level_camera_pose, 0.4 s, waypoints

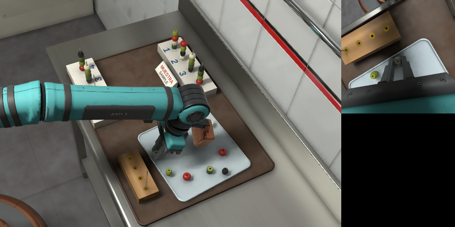R 20 1104 707, -36 93 -8, -22 0 98, 19. Camera 1132, 4 79 61, 100 -5 0
R505776427464593492478500598019

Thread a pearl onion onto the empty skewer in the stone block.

R495761438465593492478500598018
